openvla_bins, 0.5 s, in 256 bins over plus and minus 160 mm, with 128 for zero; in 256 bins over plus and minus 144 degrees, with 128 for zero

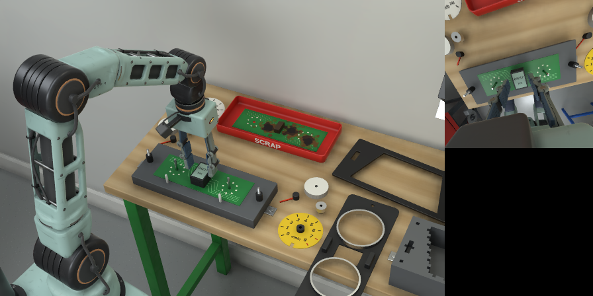R -51 36 1549, 9 71 70, 87 28 -40, 50. Base. Camera 1163, -9 -70 -70

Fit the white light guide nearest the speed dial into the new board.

100 74 159 127 118 118 127 128 128 128
